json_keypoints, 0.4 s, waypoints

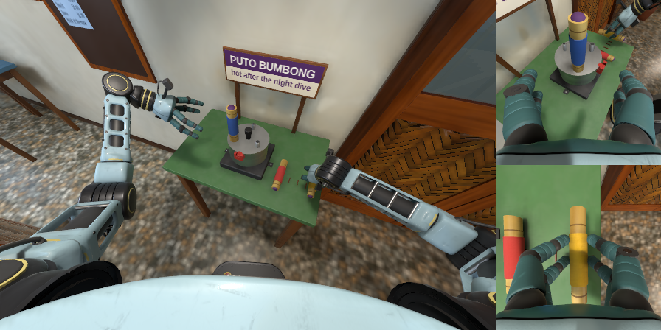R 476 -241 67, 46 -15 -88, -32 -95 0, 24, tips 19 -20 131, 19 20 131, -19 21 132, -19 -21 131. L 573 205 252, 17 -82 -55, -98 -20 0, 112, tips 18 66 131, 19 -66 131, -19 -66 131, -19 66 131. Camera 126 4 628, 57 3 -82, 6 -100 0
{"right": {"points": [420.6, -222.2, 171.9, 482.7, -219.9, 67.0, 468.6, -261.2, 66.8], "thumb": [18.7, -19.7, 130.7], "index": [18.6, 20.1, 131.4], "middle": [-18.6, 21.2, 131.6], "ring": [-18.6, -21.0, 131.3]}, "left": {"points": [553.5, 303.0, 318.6, 508.8, 192.0, 252.1, 638.0, 217.7, 252.7], "thumb": [18.3, 65.7, 130.9], "index": [18.6, -66.3, 131.2], "middle": [-18.6, -66.2, 131.1], "ring": [-18.6, 66.1, 131.1]}}

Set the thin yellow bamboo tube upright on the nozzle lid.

{"right": {"points": [435.8, -219.2, 194.0, 492.6, -211.0, 86.4, 474.9, -251.0, 82.9], "thumb": [18.7, -20.2, 131.7], "index": [18.6, 19.8, 131.7], "middle": [-18.6, 14.0, 129.4], "ring": [-18.6, -15.0, 129.3]}, "left": {"points": [554.1, 302.3, 319.8, 508.6, 192.3, 252.2, 637.9, 217.4, 252.7], "thumb": [18.3, 65.9, 130.9], "index": [18.6, -66.2, 131.2], "middle": [-18.6, -65.9, 131.0], "ring": [-18.6, 66.3, 131.0]}}
